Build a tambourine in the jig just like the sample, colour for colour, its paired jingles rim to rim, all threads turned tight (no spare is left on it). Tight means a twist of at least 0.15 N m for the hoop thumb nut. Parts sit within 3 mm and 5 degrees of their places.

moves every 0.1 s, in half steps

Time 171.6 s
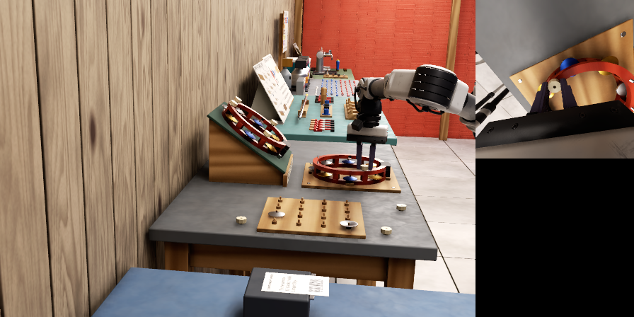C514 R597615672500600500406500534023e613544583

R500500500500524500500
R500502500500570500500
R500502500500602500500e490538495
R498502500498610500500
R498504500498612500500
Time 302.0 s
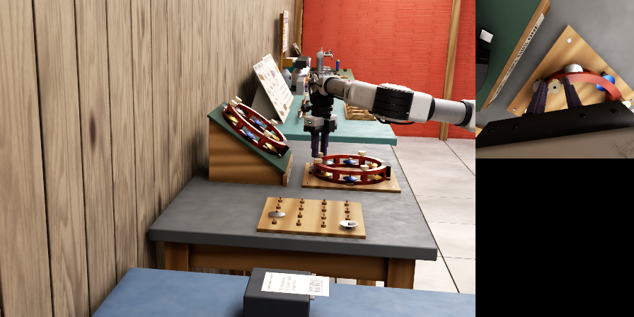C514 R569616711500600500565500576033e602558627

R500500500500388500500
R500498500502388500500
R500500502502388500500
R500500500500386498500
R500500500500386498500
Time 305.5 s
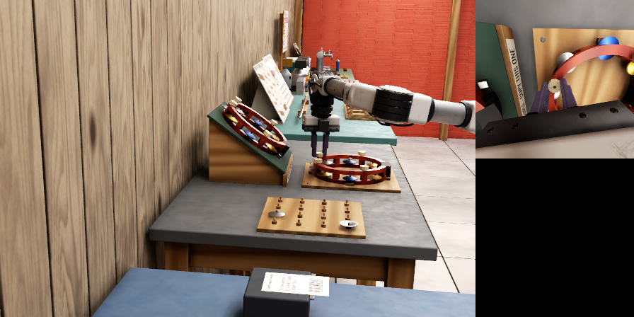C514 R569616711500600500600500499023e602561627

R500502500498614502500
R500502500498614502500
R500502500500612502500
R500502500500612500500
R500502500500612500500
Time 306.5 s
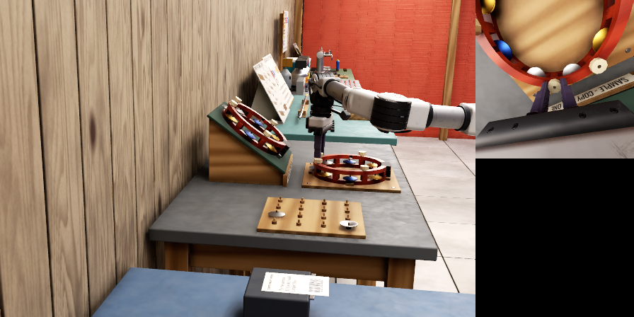C514 R569616711500600500458500409023e602565627

R500502498498566500500
R500502498498524500500
hold
hold
R500502498500498500510
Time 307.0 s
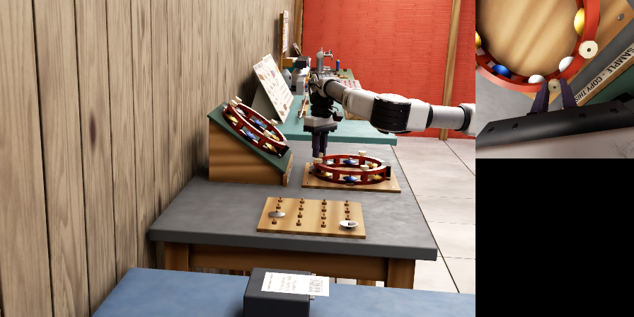C514 R569616711500600500426500433023e601566627

hold
hold
hold
R500500500500492500500
R500500500500454500500e498502504
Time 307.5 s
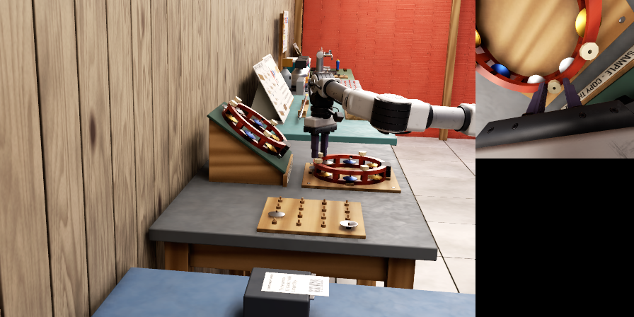C514 R569616711500600500430500428033e602566627

R500500500500412500500
R500498502500392500500
R500498500500388500500
R500500500500386498500
R500500500502386498500
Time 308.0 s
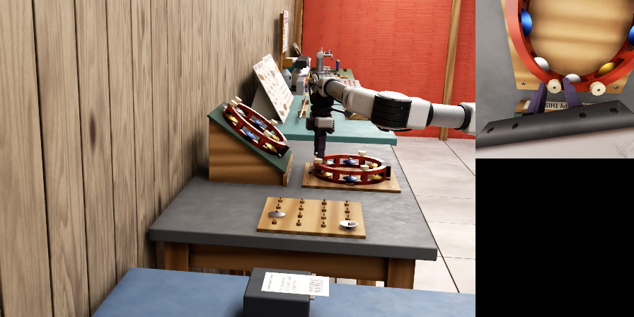C514 R569616711500600500524500403033e602564627

R500500500502388500500
R500500500500388500500e500500500
R500500500500388498500
R500500500502388498500
R500500500502388500500
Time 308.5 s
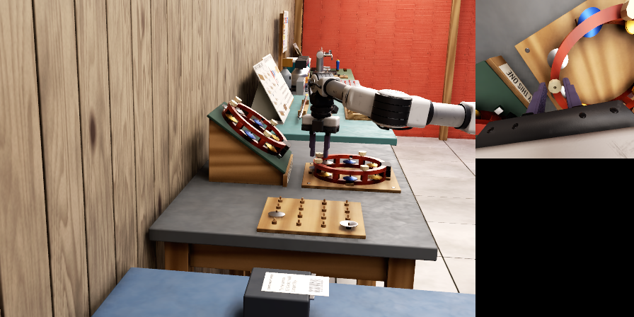C514 R569616711500600500596500471033e602563627

R500498500500388500500
R500500500500386500500
R500500500500386500500
R500500500502388498500
R500500502502388498500
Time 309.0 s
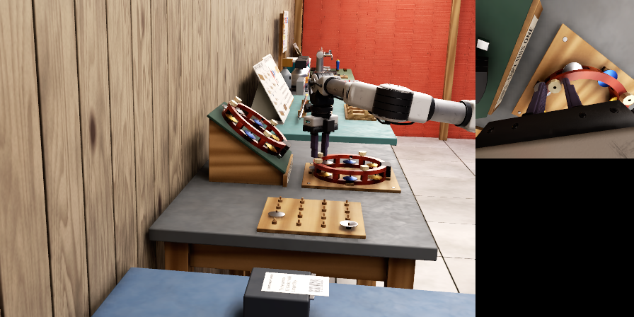C514 R569616711500600500573500569033e602559627

R500500500500388500500
R500500500500388500500
R500498500502388500500
R500500500502386500500
R500500500500386498500
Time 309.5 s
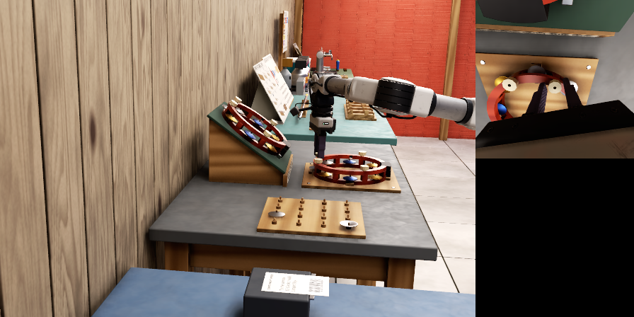C514 R569616711500600500476500597033e603555627

R500500500500388498500
R500500500500388500500e502488502
R500500500500388500500
R500500500502388498500
R500500500502396498500
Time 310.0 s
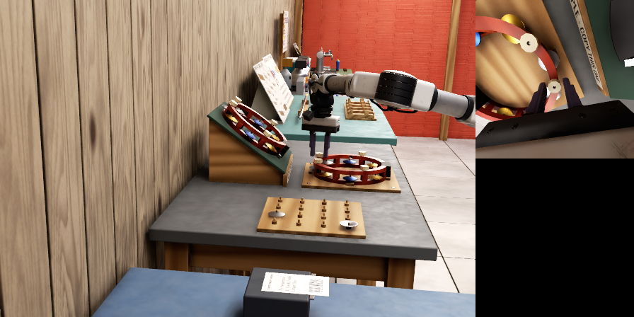C514 R569616711500600500404500529033e604551628

R500500500500434500500
R500498502500476500500
R500500500500496500500
R500500500500500500468
hold
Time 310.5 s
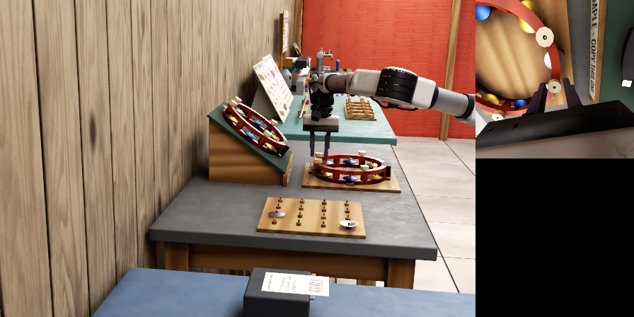C514 R569616711500600500400500510033e604549628

hold
hold
hold
hold
R500500500500508500500
R500500498500546500500
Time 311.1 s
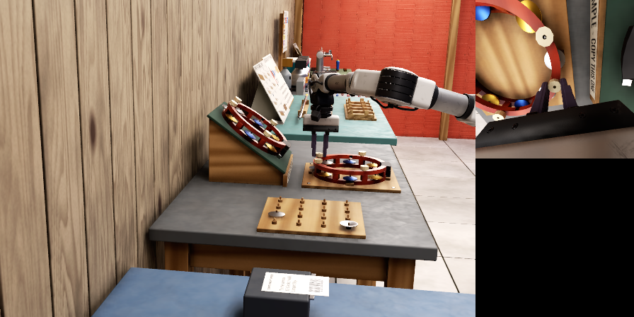C514 R569616711500600500401500512023e604549628

R500502498500588500500
R500502500500608502500
R500504500498610502500
R500504500500610502500
R500504500500612502500
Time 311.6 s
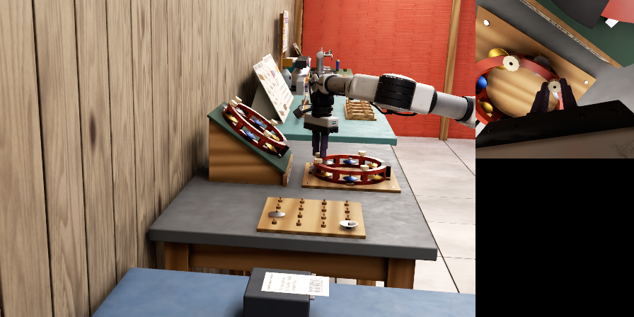C514 R569616711500600500450500587023e603553627

R498504500500612502500
R498504500500612500500
R498504500500612500500
R498504500500612502500
R498504500500612502500e496522500
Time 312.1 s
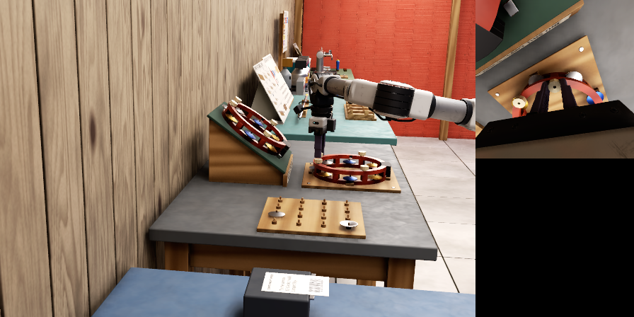C514 R569616711500600500550500587023e603557627

R498504502498612502500
R500504502498612502500
R500504502500612502500
R500502500500612502500
R500502500500612502500
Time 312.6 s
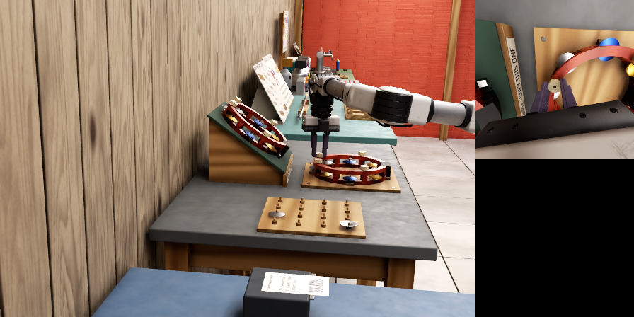C514 R569616711500600500600500501023e602561627

R500502502500612502500
R500502502500604502500
R500502500500566502500
R500502500500526502500
hold
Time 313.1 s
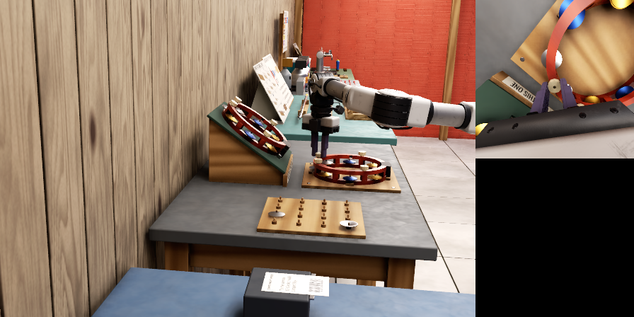C514 R569616711500600500577500436023e602563627

hold
R500502500500526500500
R500502500500546500500
R500502500500536500500
hold
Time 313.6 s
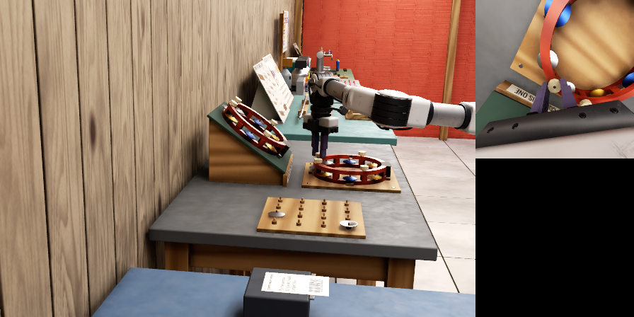C514 R569616711500600500562500422023e602563627

hold
hold
R500502500500502502520
hold
R500502500500502500500
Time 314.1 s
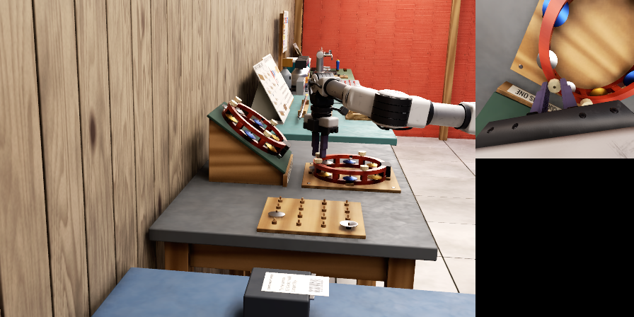C514 R569616711500600500561500421026e602563627

hold
hold
hold
R500486500
R500464500
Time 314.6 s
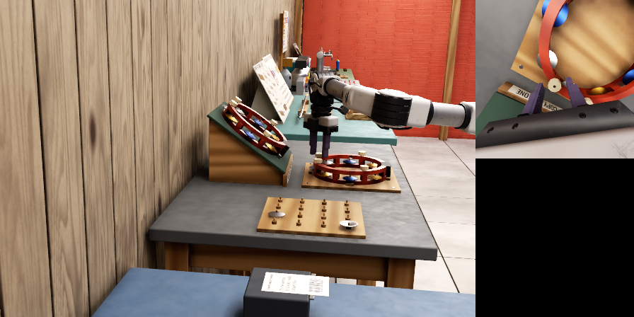C514 R569614711500600500561500420043e602563627

R506436500
R516414501
R538412505
R567426511
R589452514e508476493
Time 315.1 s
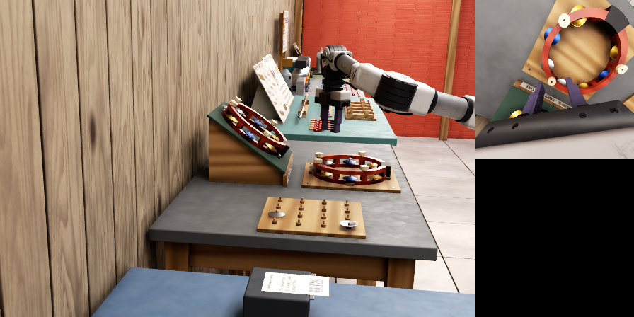C514 R579594712500600500561500421043e604552627

R601478513e504490496
R605494514e504490496
R609500516e502488504
R607502516
R599502515
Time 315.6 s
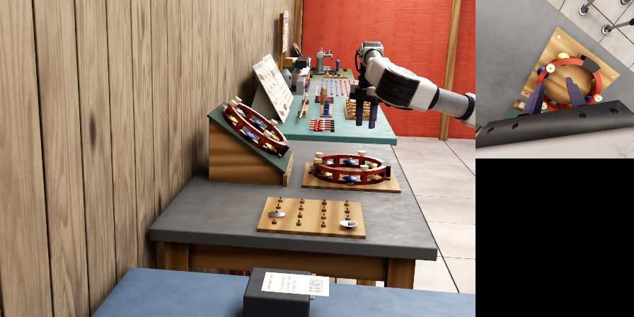C514 R608592716499600500561500421043e605549627

R583502512
R563500510
R540500505
hold
hold
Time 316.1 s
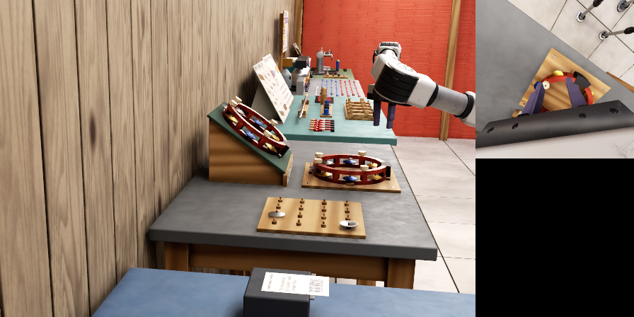C514 R619592718500600500561500421043e605546630

hold
hold
hold
hold
hold
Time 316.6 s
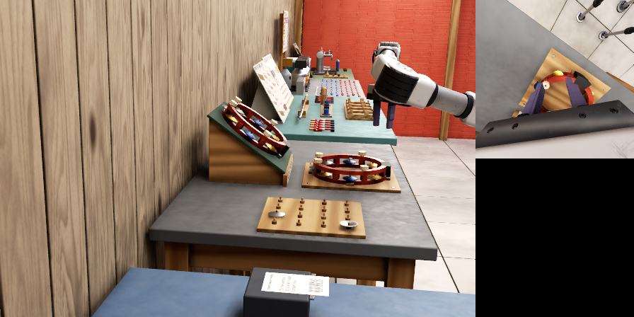C514 R619592718500600500561500421043e605547630

hold
hold
hold
hold
hold
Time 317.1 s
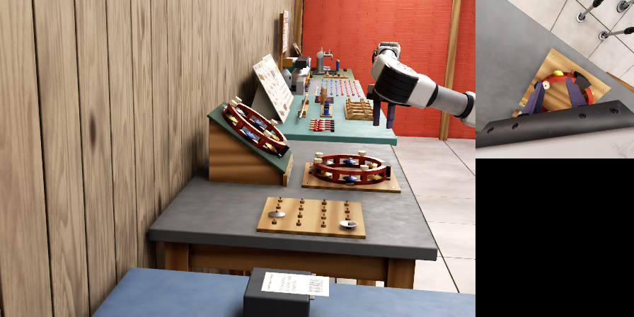C514 R619592718500600500561500421043e605547630

done
